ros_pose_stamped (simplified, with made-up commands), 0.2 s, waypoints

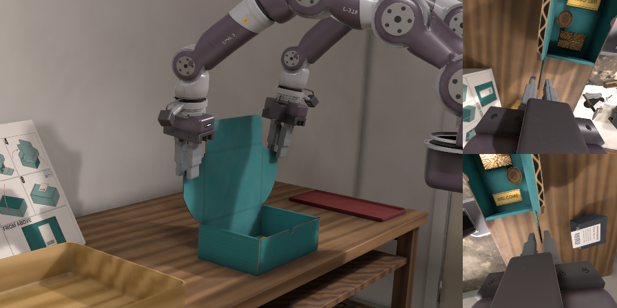R 563 -49 201, 11 10 -99, 99 -7 11, 18. L 583 278 199, 9 -12 -99, -99 6 -9, 18. Base. Camera -266 1416 503, 54 -82 -18, -83 -55 5
right_pose: {position: {x: 0.5635, y: -0.0493, z: 0.2013}, orientation: {x: 0.727, y: 0.683, z: 0.077, w: 0.002}}
right_gripper: {position: 0.0180}
left_pose: {position: {x: 0.5829, y: 0.2779, z: 0.1990}, orientation: {x: 0.682, y: -0.728, z: 0.072, w: 0.009}}
left_gripper: {position: 0.0182}
base: {forward: 0.0000, left: 0.0000, turn_left: 0.000}

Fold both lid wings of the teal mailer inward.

right_pose: {position: {x: 0.5582, y: -0.0481, z: 0.1908}, orientation: {x: 0.728, y: 0.682, z: 0.061, w: -0.011}}
right_gripper: {position: 0.0120}
left_pose: {position: {x: 0.5777, y: 0.2770, z: 0.1881}, orientation: {x: 0.683, y: -0.728, z: 0.058, w: 0.023}}
left_gripper: {position: 0.0121}
base: {forward: 0.0001, left: -0.0001, turn_left: 0.000}
